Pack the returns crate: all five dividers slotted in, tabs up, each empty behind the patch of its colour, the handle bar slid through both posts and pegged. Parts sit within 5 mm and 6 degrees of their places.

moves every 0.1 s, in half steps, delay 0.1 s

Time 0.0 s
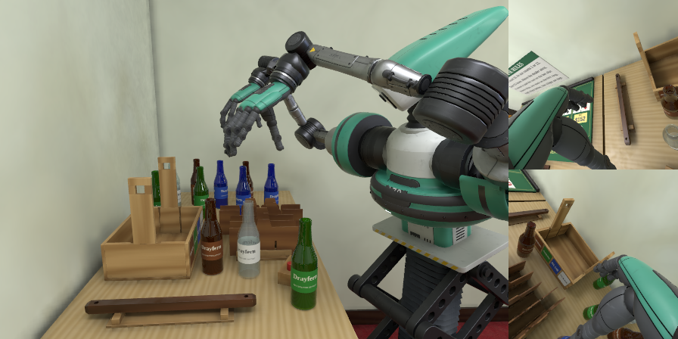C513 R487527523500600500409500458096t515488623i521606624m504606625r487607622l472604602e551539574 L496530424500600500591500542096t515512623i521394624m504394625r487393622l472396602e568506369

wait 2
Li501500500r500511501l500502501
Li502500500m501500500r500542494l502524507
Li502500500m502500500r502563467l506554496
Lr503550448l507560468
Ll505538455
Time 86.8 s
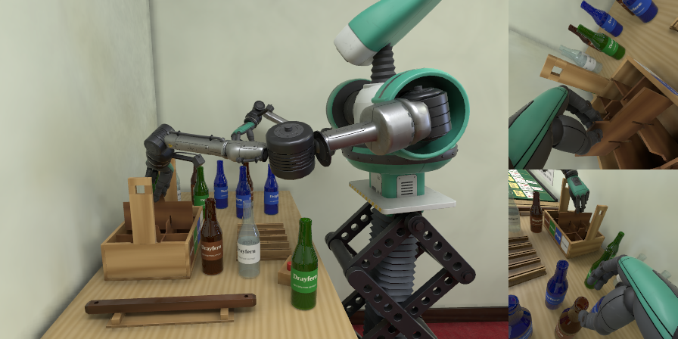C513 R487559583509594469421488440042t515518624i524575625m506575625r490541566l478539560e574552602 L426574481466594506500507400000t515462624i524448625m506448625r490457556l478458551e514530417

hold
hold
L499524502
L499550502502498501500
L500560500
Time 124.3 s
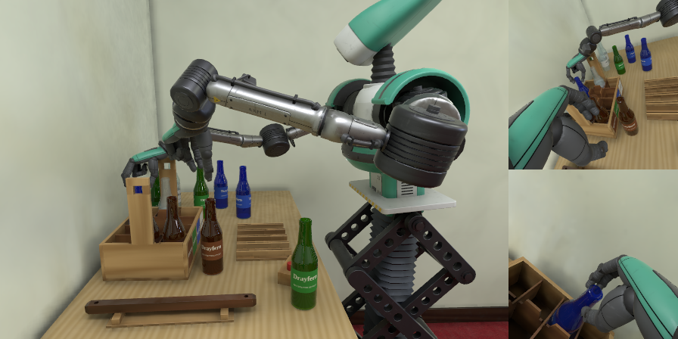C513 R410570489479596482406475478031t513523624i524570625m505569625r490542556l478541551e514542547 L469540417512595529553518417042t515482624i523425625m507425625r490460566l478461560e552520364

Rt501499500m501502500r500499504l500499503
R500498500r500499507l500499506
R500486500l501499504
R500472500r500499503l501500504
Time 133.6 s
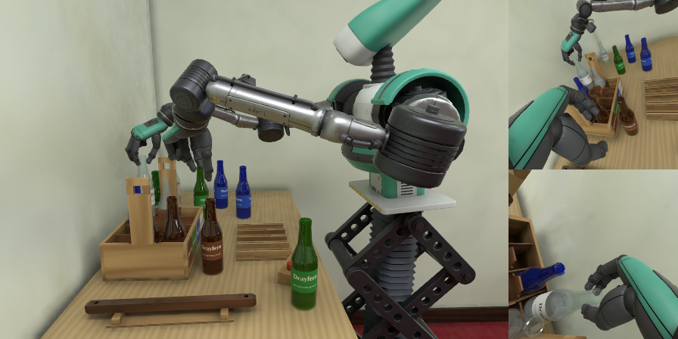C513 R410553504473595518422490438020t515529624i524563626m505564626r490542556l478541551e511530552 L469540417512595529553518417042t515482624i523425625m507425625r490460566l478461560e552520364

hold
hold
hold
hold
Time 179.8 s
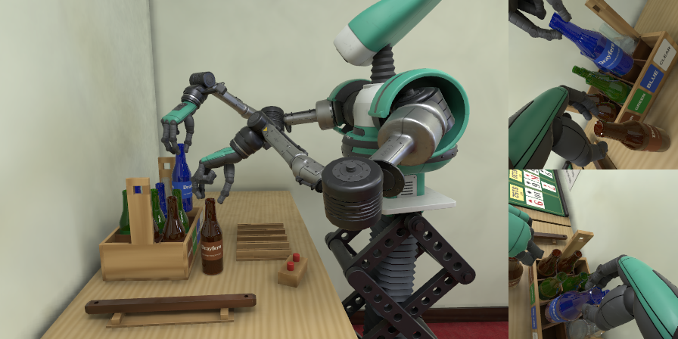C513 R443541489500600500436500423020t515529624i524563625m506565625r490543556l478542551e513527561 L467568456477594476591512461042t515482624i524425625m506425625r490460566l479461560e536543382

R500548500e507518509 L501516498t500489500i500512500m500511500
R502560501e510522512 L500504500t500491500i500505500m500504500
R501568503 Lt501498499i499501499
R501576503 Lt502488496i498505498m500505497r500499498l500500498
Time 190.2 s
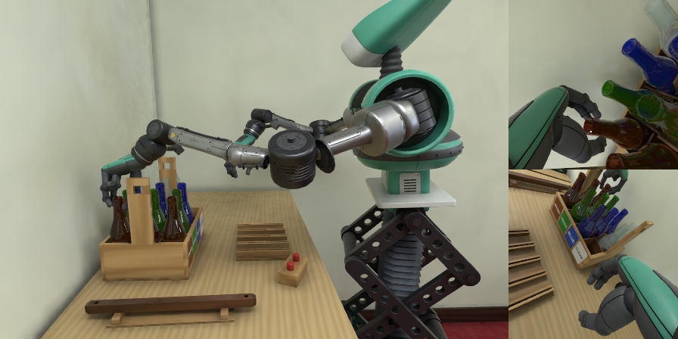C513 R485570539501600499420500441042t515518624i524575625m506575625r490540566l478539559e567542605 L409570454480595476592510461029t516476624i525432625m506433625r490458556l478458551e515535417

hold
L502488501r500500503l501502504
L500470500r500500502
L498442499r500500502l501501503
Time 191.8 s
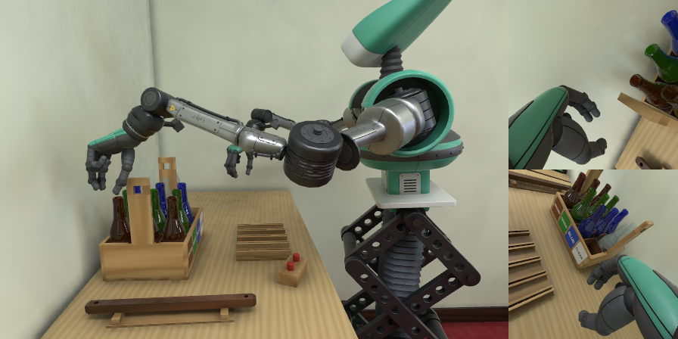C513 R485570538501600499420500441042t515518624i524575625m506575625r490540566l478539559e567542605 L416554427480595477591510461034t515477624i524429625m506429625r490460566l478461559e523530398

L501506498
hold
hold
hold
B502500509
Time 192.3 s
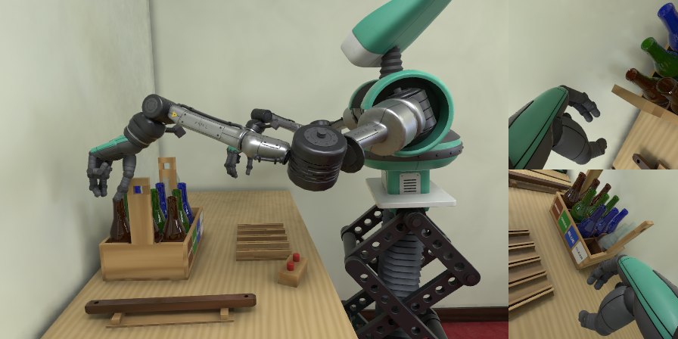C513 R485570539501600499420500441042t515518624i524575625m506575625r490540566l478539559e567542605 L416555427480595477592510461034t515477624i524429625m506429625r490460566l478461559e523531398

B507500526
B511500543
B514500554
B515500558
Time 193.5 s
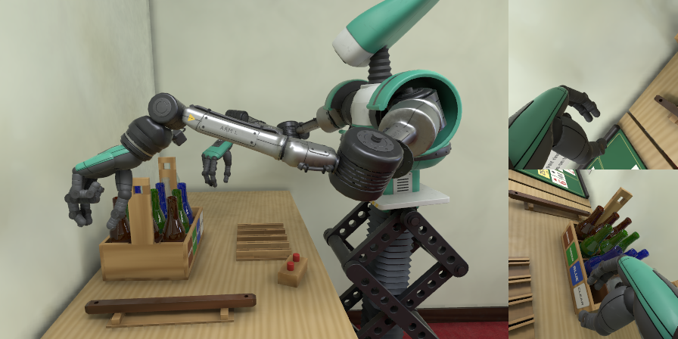C513 R468570510501600500436500423042t515518624i524575625m506575625r490540566l478539559e532542594 L429555385486595472598510484034t515477624i524429625m506429625r490460566l478461559e540531383

hold
hold
hold
R493498512499502502500 L502500501502494501500
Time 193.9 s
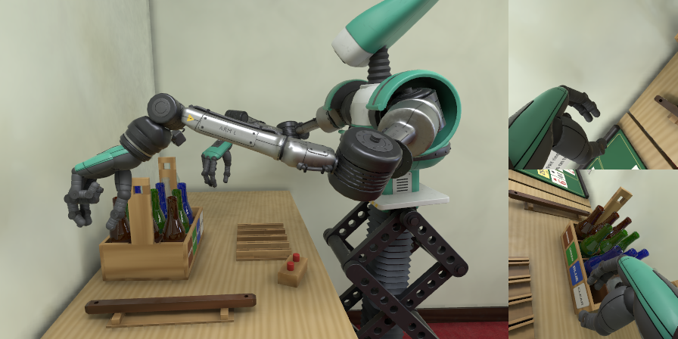C513 R468570510501600500436500423042t515518624i524575625m506575625r490540566l478539559e532542594 L429555385486595472598510484034t515477624i524429625m506429625r490460566l478461559e540531383

R481496527500506504500 L503504503504488500500
R466492549500512506500 L512510509507480498500
R455490568499516508500 L518516513508472497500
R448488581500518511500 L524522516510468497500
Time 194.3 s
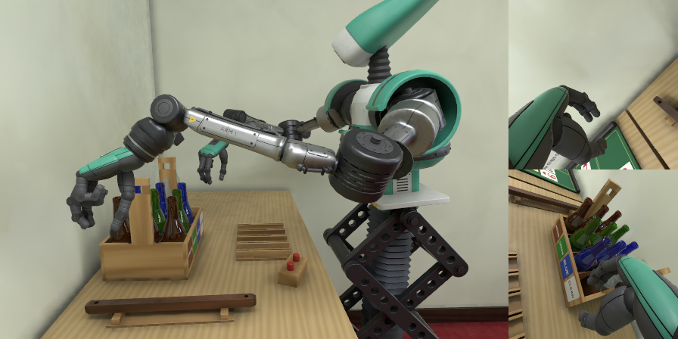C513 R461569520496600499430497428042t515518624i524575625m506575625r490540566l478539559e535541598 L431557387491596475600509499034t515477624i524429625m506429625r490460566l478461559e540532383

R446490582500518511500 L527526519511466498500
R443488583500520511500 L531528520511464498500
R443490583502520511500 L533528521511464500500
R445490584502520511500 L533530521513466500500
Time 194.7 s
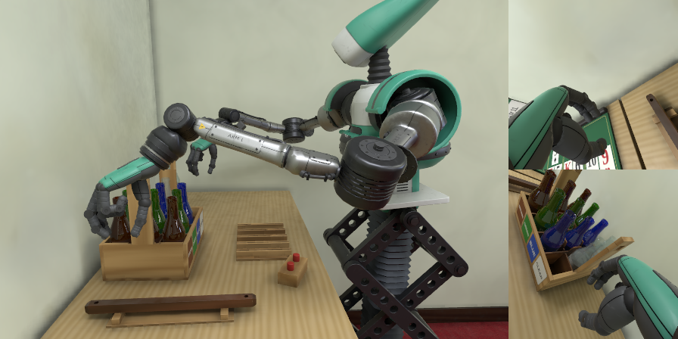C513 R448566538488599501421491439042t515518624i524575625m506575625r490540566l478539559e538539602 L437563391497598482596508525034t515477624i524429625m506429625r490460566l478461559e543535382

R445490584502520511500 L533530521513466500500
R444490581504520512500 L533530521510466502500
R444490581505520510500 L531532520510466502500
R446492582503520510500 L530532518512464502500
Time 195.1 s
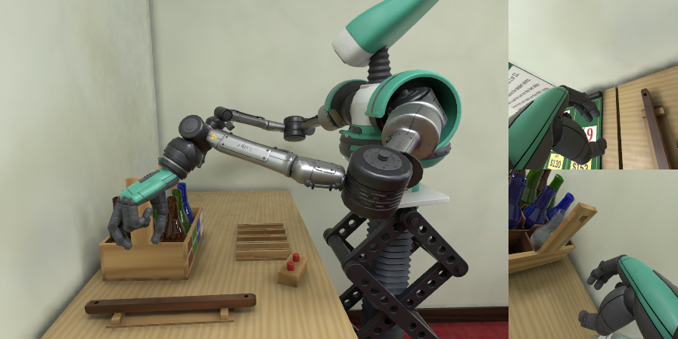C513 R437565554482598505415486449042t515518624i524575625m506575625r490540566l478539559e539538603 L444569396498599489588507547034t515477624i524429625m506429625r490460566l478461559e545538382

R445490584503518510500e492488499 L527530519511464504500
R445490584505518510500 L525528518509466504500
R445488584505516510500 L523528517509466505500e502512505
R446488582505514508500 L520528514511466506500
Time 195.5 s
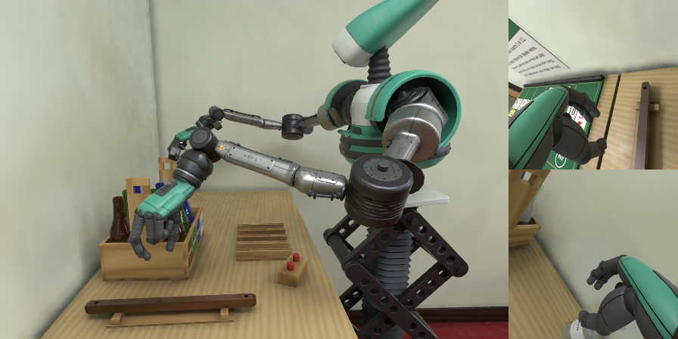C513 R423562574475596510409481462042t515518624i524575625m506575625r490540566l478539559e536535601 L450576400496600497570505571034t515477624i524429625m506429625r490460566l478461559e546542383

R447488583503514508500 L521530512511466506500
R449488579503514508500 L520530514508466507500
R453490574503514508500 L518528513506466507500
R464492555504510506500 L517528513508464507500
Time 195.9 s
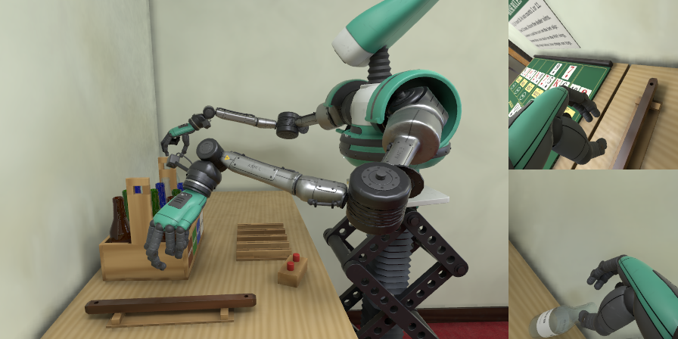C513 R413560590472595514407478470042t515518624i524575625m506575625r490540566l478539559e532534598 L453582403491600501553504585034t515477624i524429625m506429625r490460566l478461559e547546384

R477494534503506503500 L517528513507464509500
R488496515503504503500 L517528511505466508500
L517528511505466508500
L518530509505466510500
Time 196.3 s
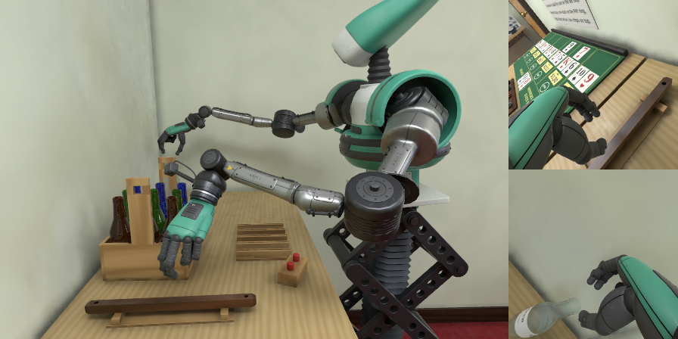C513 R409559597471594517407476474042t515518624i524575625m506575625r490540566l478539559e528532594 L457588406484599503528502596034t515477624i524429625m506429625r490460566l478461559e547550387

R502498501500500500500 L515530510505466510500e499518515
L514530509503466510500
L510530508501468509500
L507524505502476507500
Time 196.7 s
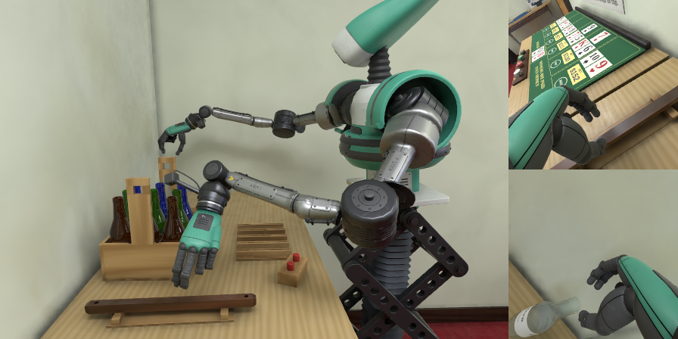C513 R409559597471594518407476474042t515518624i524575625m506575625r490540566l478539559e528532595 L460596408475597500500501600034t515477624i524429625m506429625r490460566l478461559e546556392

R500500500 L504516501500484504500
L502506501
hold
L500500500500500500500
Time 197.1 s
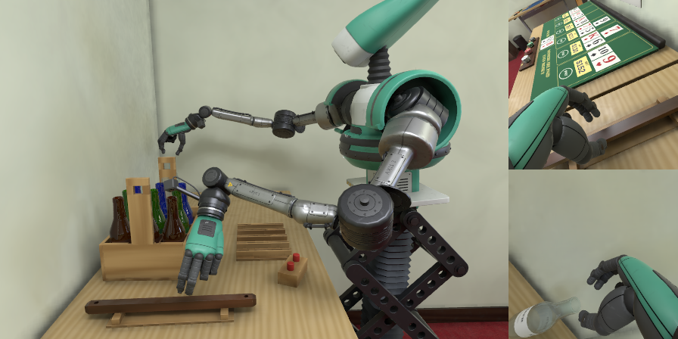C513 R409559597471594518407476474042t515518624i524575625m506575625r490540566l478539559e528532594 L460598408473596498493500600034t515477624i524429625m506429625r490460566l478461559e546558394

hold
R500500500
R504510500
R506524500
R506540500
R504550500t500503500i500497500m500497500
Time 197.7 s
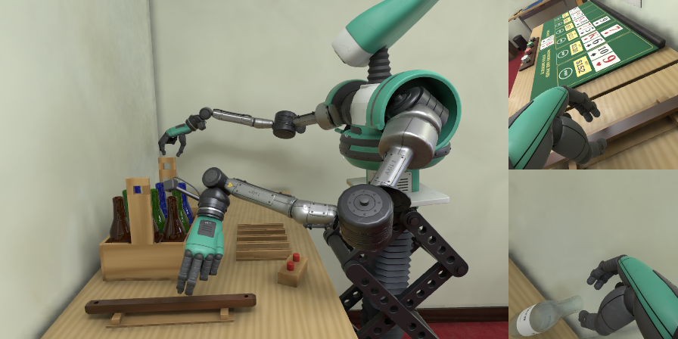C513 R410562597471594518407476474042t515518624i524575625m506575625r490540566l478539559e529533595 L460598408473596498493500600034t515477624i524429625m506429625r490460566l478461559e546558394

R503546499t500509500i500492500m500491500
R502532501t500512500i500488500m500488500
R500516500t500511500i500488500m500488500
Rt500505500i500495500m500497500
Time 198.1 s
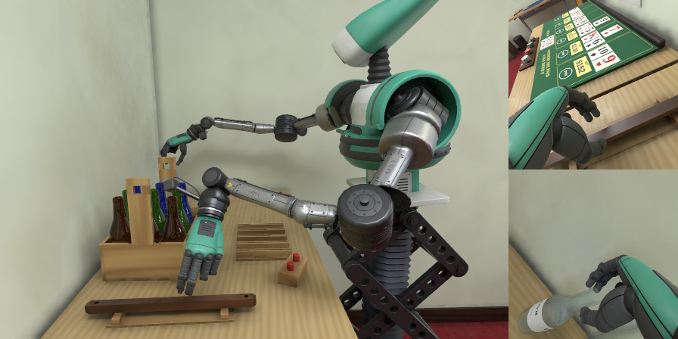C513 R410572597471594518407476474024t515527624i524566626m507566626r490540566l478539559e530537595 L460598408473596498493500600034t515477624i524429625m506429625r490460566l478461559e546558394

Rt501504499i499498499m500497498
Rt502514495i498495497m499493496r500500498l501500498
Rt503523492i498489496m499488494r500500497
R502498501t503524491i498488496m499487494r500500497l501501497
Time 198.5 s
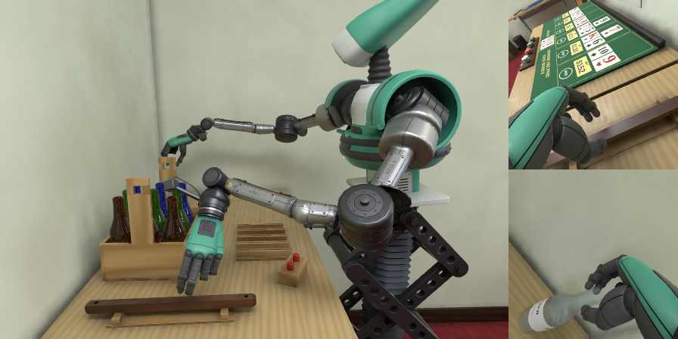C513 R410572597471594518407476474022t515528624i524565625m506565625r490540565l479539558e530537595 L460598408473596498493500600034t515477624i524429625m506429625r490460566l478461559e546558394

R503490499t503523492i498487496m500487495r500500497
R503484497r500500497l501500498
R508472486500498500500r500500497l500500498
R517464472t501524492r500500497l500500498
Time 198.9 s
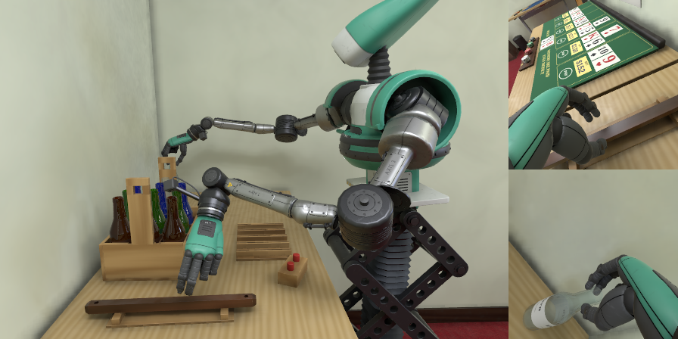C513 R411570596471594518406476474020t516529624i524564625m506564625r490540561l479540555e530536596 L460598408473596498493500600034t515477624i524429625m506429625r490460566l478461559e546558394

R532456450500496500500
R543454433m499489496r500501497l500501498e527490530
R549454422500496500500
R551452415498494499500
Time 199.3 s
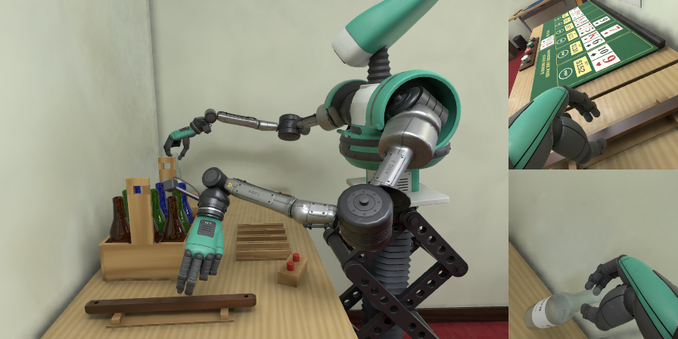C513 R418561585471594517407476471020t516529624i524564625m506564625r490541558l479541553e536535601 L460598408473596498493500600034t515477624i524429625m506429625r490460566l478461559e546558394

R553454411499494497500r500501499l500501499
R553454411
R551456410501496498500
R552458408t500524491r499501499l500500499
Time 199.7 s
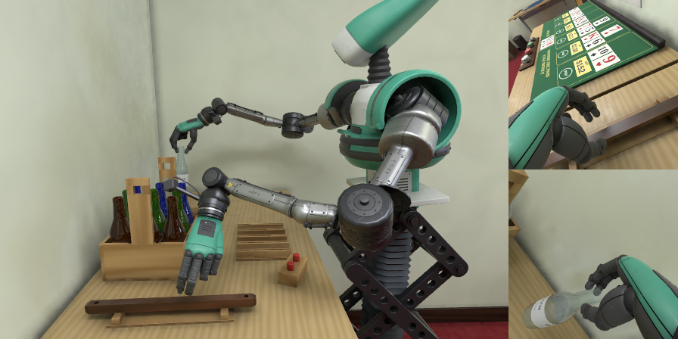C513 R429552566471594516408477468020t516529624i524564625m505564625r490542557l478542551e538534603 L460598408473596498493500600034t515477624i524429625m506429625r490460566l478461559e546558394

R552458408498496499500
R550458408498496499500
R549460405501496498500e472492479
R547464404501496498500e466490472
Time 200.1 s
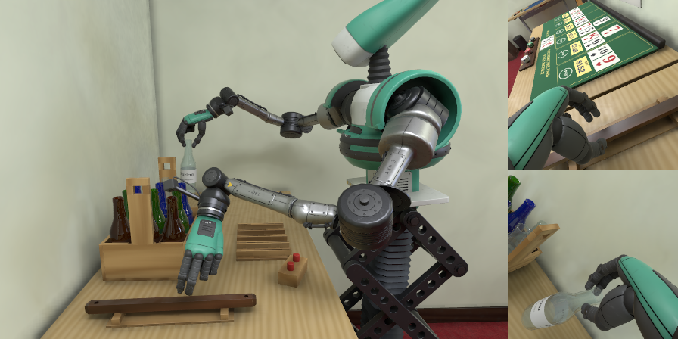C513 R440543546471594515409477466020t515529624i524564625m505564625r490542556l478542551e534533600 L460598408473596498493500600034t515477624i524429625m506429625r490460566l478461559e546558394

R541464402
R532466399500496500500
R515472399501492498500
R499482401501490498500
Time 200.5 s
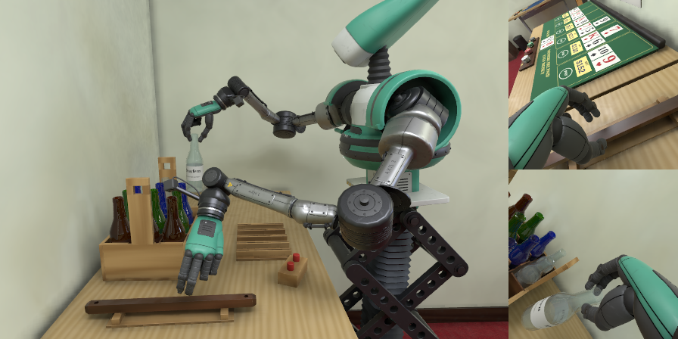C513 R448536525471594515410478463020t515529624i524564625m505564625r490542556l478542551e524532589 L460598408473596498493500600034t515477624i524429625m506429625r490460566l478461559e546558394

R488492414501490498500
R480500433501490498500t500523492m501488495r500501500
R484504458500492500500
R491506478500494500500 L502498501
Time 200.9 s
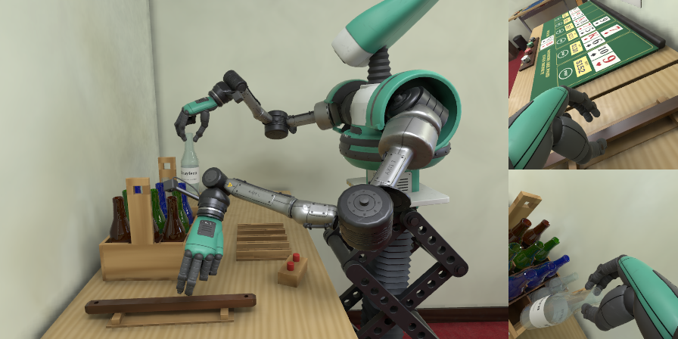C513 R445535509472595514412480457020t515529624i524564625m506564625r490542556l478542551e518531580 L460598408473596498493500600034t515477624i524429625m506429625r490460566l478461559e546558394

R497506492
R499508497
R500510500
R502508501
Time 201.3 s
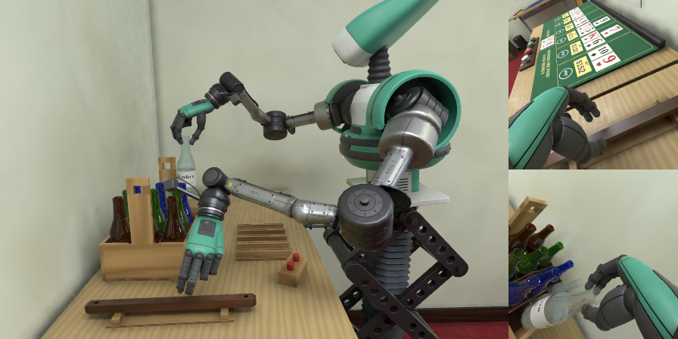C513 R444537506471595513413480455020t514529624i524564625m507564625r490543556l478542551e517532578 L460598408473596498493500600034t515477624i524429625m506429625r490460566l478461559e546558394

hold
hold
R500498500
hold
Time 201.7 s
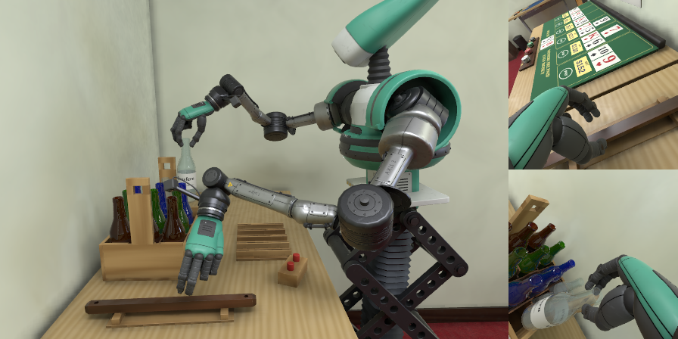C513 R444538506471595513413480455020t514529624i524564625m507564625r490543556l478542551e517533578 L460598408473596498493500600034t515477624i524429625m506429625r490460566l478461559e546558394

hold
R501502498
R501506496
R503512497
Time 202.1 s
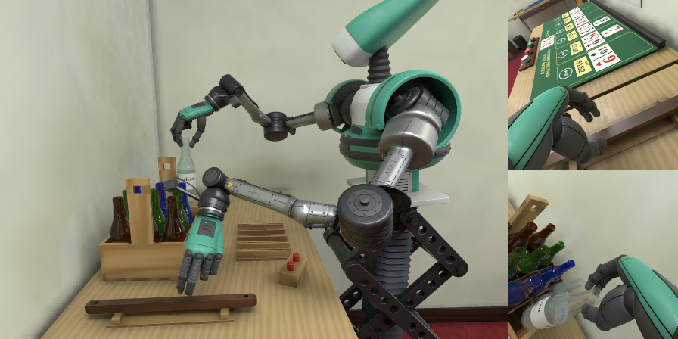C513 R444539506471595513413480455020t514529624i524564625m507564625r490543556l478542551e517533578 L460598408473596498493500600034t515477624i524429625m506429625r490460566l478461559e546558394

R503516497e504502506
R501526498
R501534498
R502548501
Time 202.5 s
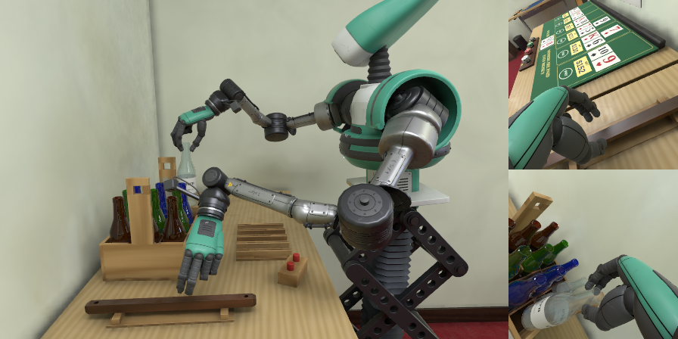C513 R444544505471595513413480455020t514529624i524564625m507564625r490543556l478542551e518535579 L460598408473596498493500600034t515477624i524429625m506429625r490460566l478461559e546557394

R502558501
R499570502498500499500
R499574504497500497500
R499568504
